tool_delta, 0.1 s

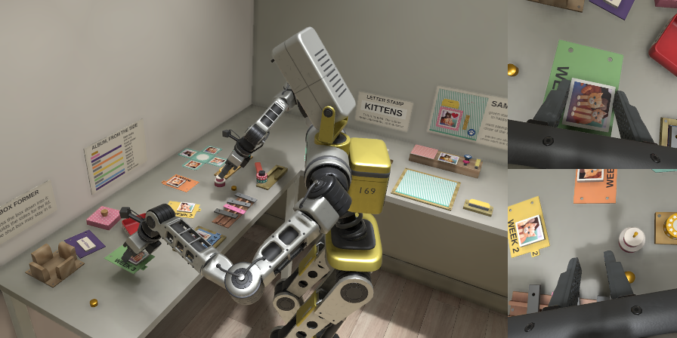R -91 905 1518, -54 83 14, 25 0 97, 30. L -326 905 1054, -49 82 30, 53 0 85, 54. Base. Camera 1007, 1 50 86, 100 -3 0

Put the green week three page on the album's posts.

R500500500 L496527498510500484498
